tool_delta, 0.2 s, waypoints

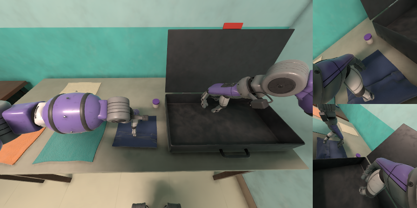R 226 342 281, 0 100 0, -64 0 77, 22, tips 15 28 124, 24 65 126, 6 65 125, -10 40 66. L -101 469 257, 0 97 -23, 0 -23 -97, 73, tips 15 -4 125, 21 -91 126, 4 -93 125, -12 -91 121. Base. Head 0 49. Camera 520, 0 75 66, 100 0 0

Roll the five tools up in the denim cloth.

R500500500500500500499t500499500i500501500m499500500r500500500 L501521501513499500495t500502499i500499499m500501500r500499500 B500500500
